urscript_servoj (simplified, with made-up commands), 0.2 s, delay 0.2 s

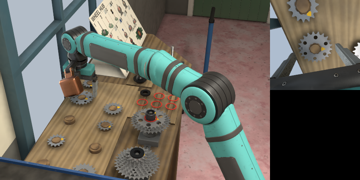R joints 22 29 67 0 84 -118, 875 -332 41, 0 0 -100, -100 -9 0, 102. Base. Camera 262 747 896, 28 -77 -57, -94 -34 0
servoj([0.3874, 0.5011, 1.1733, 0.0021, 1.4617, -2.0509])
rq_move(19)
set_base([0.000, 0.000, 0.0000])

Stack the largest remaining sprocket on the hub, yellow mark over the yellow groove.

servoj([0.3882, 0.5010, 1.2047, 0.0022, 1.4303, -2.0515])
rq_move(20)
set_base([0.000, 0.000, -0.0001])
